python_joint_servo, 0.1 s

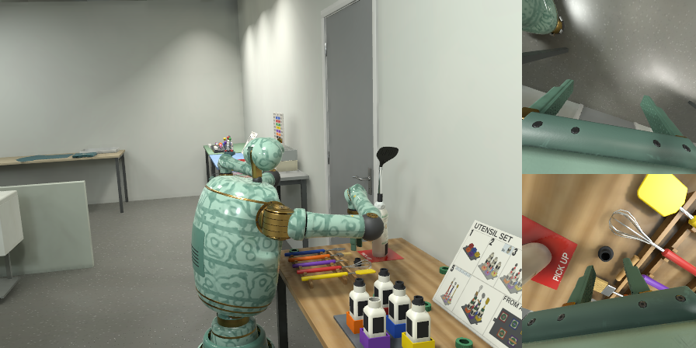R joints 96 19 -77 94 -142 126 86, 517 -54 887, 0 -1 -100, -83 -55 1, 46. L joints 108 34 75 94 40 128 5, 196 677 964, 0 0 -100, 0 100 0, 110. Torso joints 208. Base. Camera -457 -1651 1502, 34 93 -16, 94 -35 -5
right.servo_j([1.672, 0.335, -1.347, 1.649, -2.472, 2.197, 1.499])
right.gripper.move(0.046)
left.servo_j([1.890, 0.594, 1.312, 1.644, 0.700, 2.232, 0.091])
left.gripper.move(0.110)
torso.move(0.208)
base.move(0.000, 0.000, 0.000)

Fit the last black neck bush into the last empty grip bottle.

right.servo_j([1.618, 0.325, -1.345, 1.634, -2.510, 2.154, 1.572])
left.servo_j([1.889, 0.594, 1.312, 1.643, 0.699, 2.232, 0.092])
